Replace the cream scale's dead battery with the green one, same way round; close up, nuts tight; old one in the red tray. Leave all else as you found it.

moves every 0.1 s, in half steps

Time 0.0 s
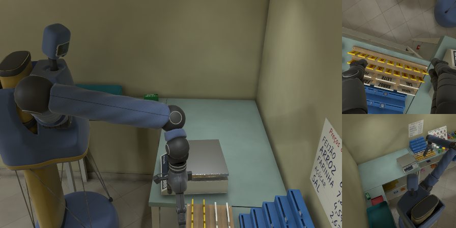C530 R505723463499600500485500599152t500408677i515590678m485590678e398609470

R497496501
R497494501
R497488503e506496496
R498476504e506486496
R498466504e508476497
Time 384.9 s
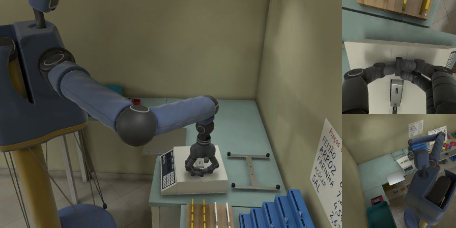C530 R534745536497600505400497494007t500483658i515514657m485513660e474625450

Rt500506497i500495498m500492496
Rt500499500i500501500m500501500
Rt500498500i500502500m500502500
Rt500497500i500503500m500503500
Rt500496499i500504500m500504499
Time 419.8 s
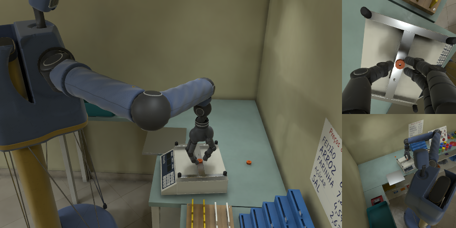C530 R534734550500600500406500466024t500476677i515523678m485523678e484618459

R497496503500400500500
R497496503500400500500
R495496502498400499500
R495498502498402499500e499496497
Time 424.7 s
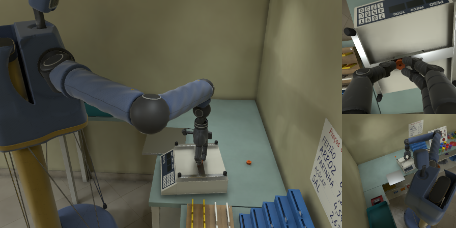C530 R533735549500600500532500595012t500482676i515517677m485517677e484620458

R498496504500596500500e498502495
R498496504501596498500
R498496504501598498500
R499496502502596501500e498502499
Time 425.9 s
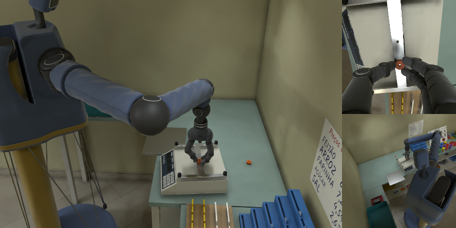C530 R533735550500600500599500489012t500481676i515516677m485516677e484622458

R500492500500492500500t500499500i500501500m500501500
R500490500501484498500t500498500i500502500m500502500
R497492501499454497500t500498500i500503500m500504500e498496499
R497494501498420499500i500503500m500503500e502494501
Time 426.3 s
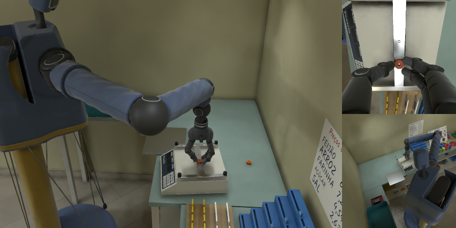C530 R533734550500600500600500505017t500478676i515518677m485518677e483621458

R498496499498404499500
R496498498500400500500
R498498499500400500500i500501500m500502500e498498499
R498496499498400499500t500499500i500502501m500502501
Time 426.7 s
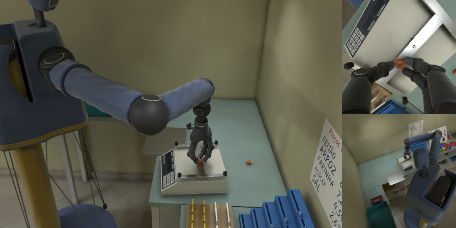C530 R533734549500600500572500569019t500478676i515520677m485520677e483621458

R499496502498402499500t500498500i500502501m500503501
R497498501500402500500i500502501
R500498500500402500500i500502500e498498499
R500496500498400499500
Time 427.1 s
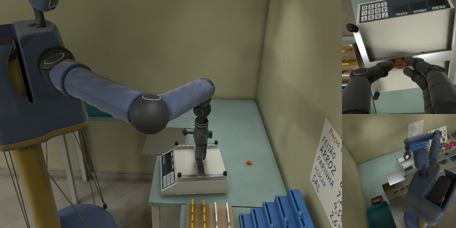C530 R534734549500600500508500600023t500476676i515522678m485522678e483620458

R499496502498400499500i500501500
R497496503500400500500e501498503
R497496501500402500500
R499496502501402498500
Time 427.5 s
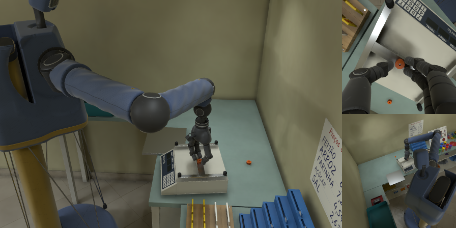C530 R534734549500600500440500580024t500476676i515523678m485522678e484619458

R499498502499400497500e501498503
R498498504498400499500
R498496504498402499500
R497496503500402500500e498498499
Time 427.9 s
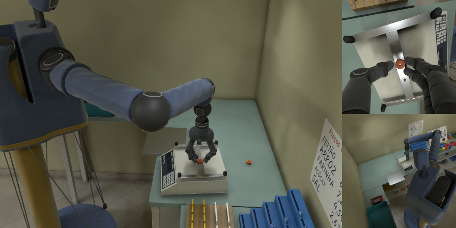C530 R534734550500600500402500519024t500476676i515523678m485522678e484619459

R497496503500402500500
R497496503498402499500
R497496503498400499500e502498501
R497496503500402500500
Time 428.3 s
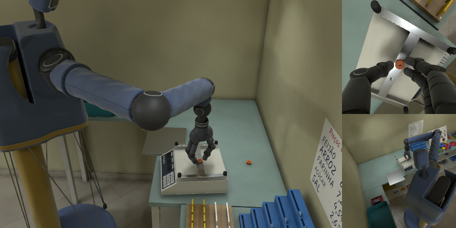C530 R534734550500600500414500449024t500476676i515523678m485522678e485618459

R497496501500402500500
R496498500500400500500e497498497
R495498502501400498500
R497496503501402498500
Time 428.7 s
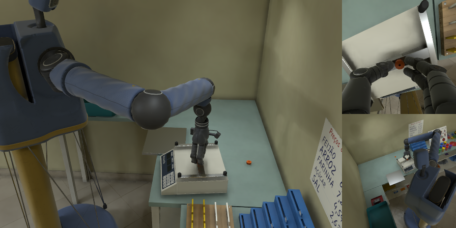C530 R534734550500600500470500405024t500476676i515523678m485522678e484617459

R496496500498402499500e501498503
R496496500498402499500
R497496503500402500500
R496500500500402500500e497498497
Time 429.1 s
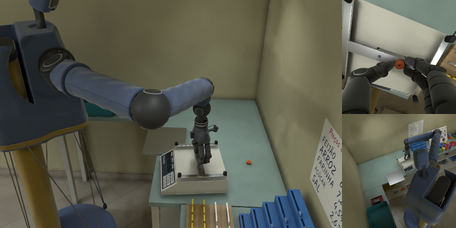C530 R533734550500600500540500408024t500476676i515523678m485522678e484617459

R496502498500404500500
R497500501500434500500
R497498501500472500500
hold
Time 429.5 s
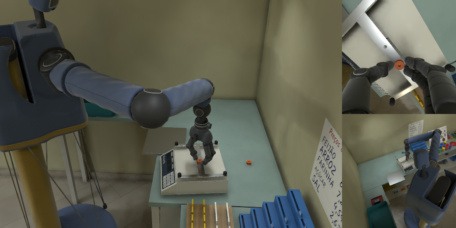C530 R533734550500600500578501438024t500476676i515523678m485522678e485616459

hold
R497498501499504497500t500502500i500498500m500498500
R497498501499506497500t500504500i500495500m500495500
R496496500500506500500
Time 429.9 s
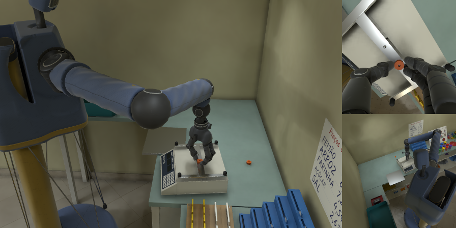C530 R533735550501600500577499436021t500477676i515521678m485521678e484617459

R497496501500508500500t500499500i500500499m500500499
R497496501500512500500t500503499i500499499m500499499
R497496501500514500500t500506498i500497499m500497499
R497498501500520500500t500506498m500497499
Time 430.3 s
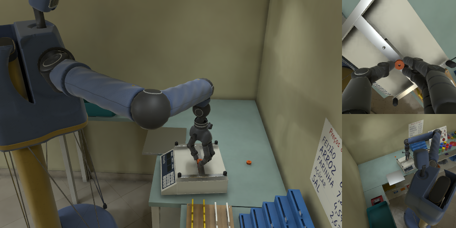C530 R533734550500600500572500430017t500479676i515518677m485518677e484617459

R497498501500530500500t500504499i500499500m500499500
R499496502500556500500t500504498i500499499m500499499e499498497
R499498502500580500500t500505498i500498499m500498499
R499498502500594500500t500506498m500497499
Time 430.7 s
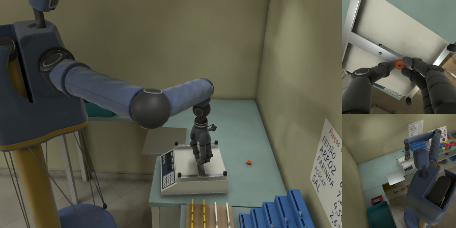C530 R533734550500600500540500408014t500480675i515517676m485517676e485617460

R500498500500596500500t500507498i500497499m500496499e500504500
R500496500500598500500t500508497i500496499m500495499
R500496500501596498500m500496499
R500498500501596498500t500509497i500495499m500494498e497504497
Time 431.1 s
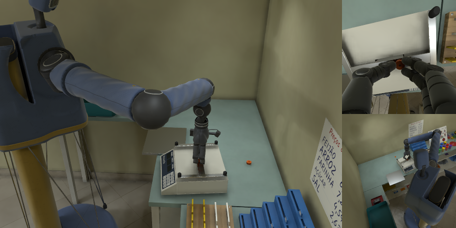C530 R534734550500600500470500404012t500482675i515516676m485517677e485618459

R498498499500596500500m500493498
R498498499502596501500
R498498499502596501500i500495498
R498498499500596500500i500494498e500502500
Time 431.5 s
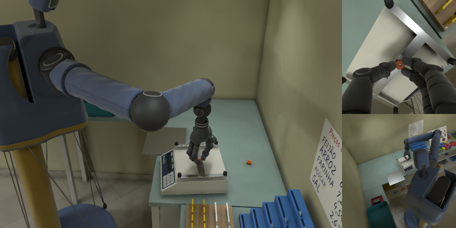C530 R534734550500600501415500447011t500482675i515515677m485516677e484619459

R498498499500596500500
R498498499500596500500
R496498498500594500500e497504497
R496498498500596500500
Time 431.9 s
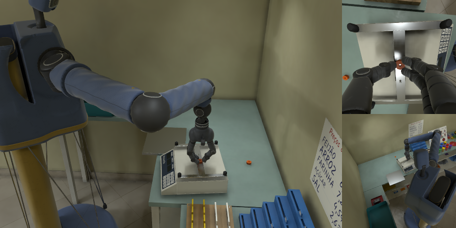C530 R534734549500600500401500514011t500482675i515515677m485516677e484619459

R496498498500596500500
R496498500500596500500e500504500
R497498501500596500500m500492497
R497498501502596501500
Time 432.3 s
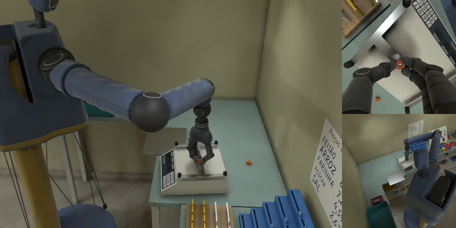C530 R534734549500600500434500575011t500483675i515515677m485516677e484619459

R496498500502596501500e495504496
R496498500500596500500
R497498501500596500500
R497498503501596498500e497502497
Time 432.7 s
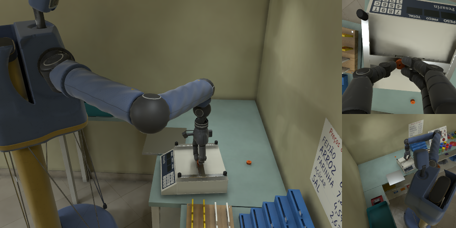C530 R533734549500600500499500600010t500482675i515515677m485516677e484620458

R497498501501596498500t500506498i500496499m500494498
R497498501500596500500
R497498501502596501500t500502500i500499500m500498500
R498498504502596501500e497504497
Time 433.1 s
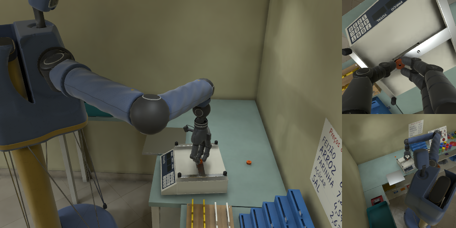C530 R533734549500600500564500577011t500482676i515515677m485515677e484621458

R497498501500596500500
R497498501500596500500
R497500503501596498500i500500501m500499499e498502499
R498500504501592498500
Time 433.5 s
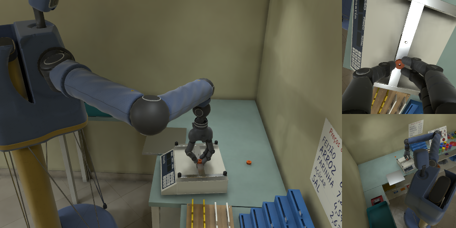C530 R533734550500600500599500517012t500481676i515515677m485515677e484621458

R499498502500564500500i500499500
R497500501500528500500m500499500
hold
hold
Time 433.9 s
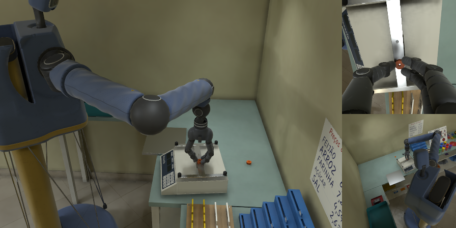C530 R533734550500600500599500488012t500481676i515515677m485516677e484621458

R500498500500498500500t500503499
R500498500500494500500t500501500i500499500m500499500
R497496501500492500500t500499500i500501500m500501500
R497494501500484500500t500498500i500502500m500503500
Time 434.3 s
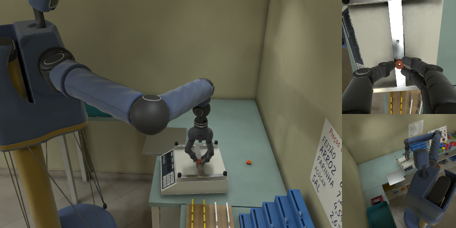C530 R533734550500600500600500492014t500480677i515516677m485516677e484621458

R498494499500454500500t500497500i500504500m500504500
R498496499498422499500t500497500i500504500m500504500e496498494
R496496498498408499500
R497494501498404499500i500503501m500502501
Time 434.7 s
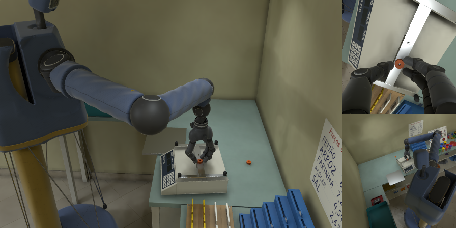C530 R533734549500600500589500546021t500477677i515520677m485520677e484621458

R497496501500404500500t500499500i500503501m500502501e497496497
R498498499500404500500m500502501
R500496500500404500500
R499498502498404499500i500501500m500502500
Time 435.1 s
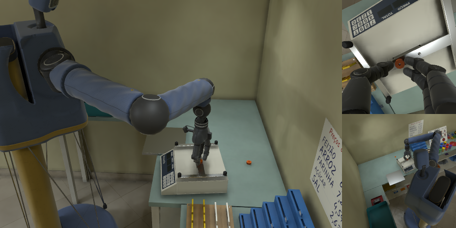C530 R533734549500600500538500593023t500476677i515522678m485522678e483621458

R499498502498404499500e502496501
R497502501498406499500m500501500
R499502502500426500500
R497504501500462500500
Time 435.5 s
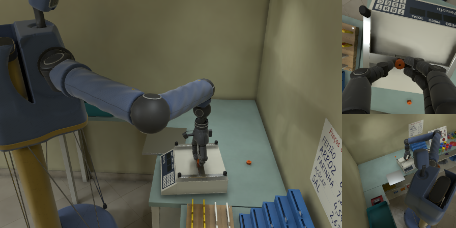C530 R534735549500600500480500598024t500476677i515523678m485523678e484620458

hold
hold
hold
R497498501500502500500t500505500i500495500m500496500
R496498500500504500500
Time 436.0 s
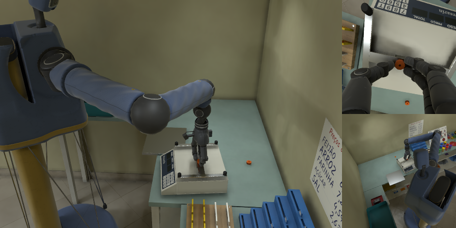C530 R534735549500600500479500598020t500478677i515521678m485521678e484620458

R496498500500508500500t500505500i500495500m500495500
R497498503500510500500t500503499i500498499m500499500
R497498503500510500500t500509496i500494497m500495497
R497498503501514498500t500515494i500490496m500490496
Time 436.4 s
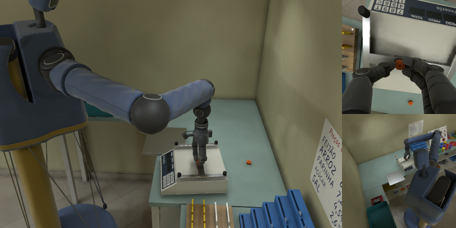C530 R533735549500600500486500599014t500481676i515517677m485518677e484620458

R497496501501520498500t500515493i500490496m500490496
R497496503500530500500t500516493i500489496m500490497
R497496503500556500500i500489496e500498500
R497496503502582501500
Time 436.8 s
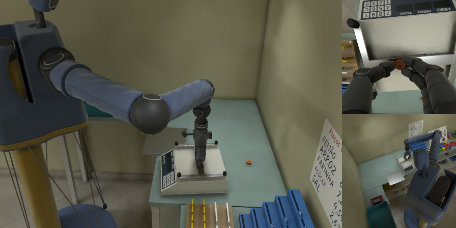C530 R533735549500600500518500598012t500482676i515516677m485516677e484621458

R497496503503596499500
R497496503500600500500e499502497
R497496503500600500500
R498496504500592500500
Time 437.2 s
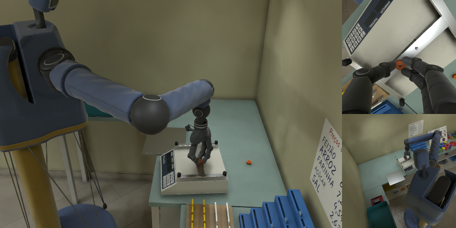C530 R533735549500600500579500562012t500482676i515516677m485516677e484621458

R498496504501558498500
R499496502501522498500
hold
hold
R499492502500498500500t500512496i500492498m500493498
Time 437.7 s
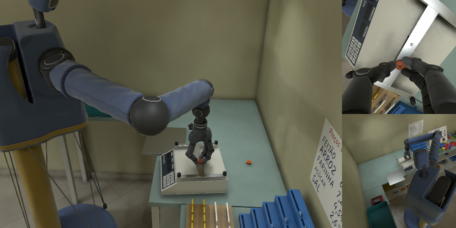C530 R533735549500600500588500547012t500482676i515516677m485516677e484622458

R499490502500496500500t500504498i500497499m500498499
R499488502500492500500t500499500i500501500m500501500
R499488502500484500500t500498500i500502500m500502500e497494497
R499490502500454500500t500498500i500503500m500503500e497492497
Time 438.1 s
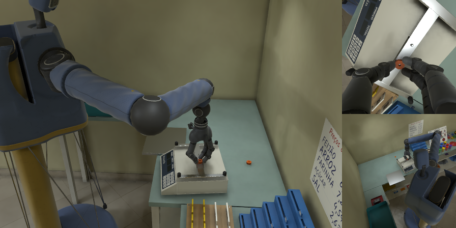C530 R533734549500600500585500553015t500480676i515517677m485517677e484621458

R498494499500422500500e498496499
R498498499500406500500
R498502499498404499500i500502500
R497504501498414499500t500498500i500502500m500502500
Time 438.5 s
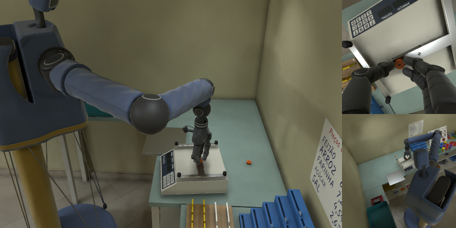C530 R533734549500600500538500592019t500478676i515520678m485520677e484620458

R497502501500450500500i500503500m500502501
R497502501500484500500m500502501
Rt500499501m500502501
hold
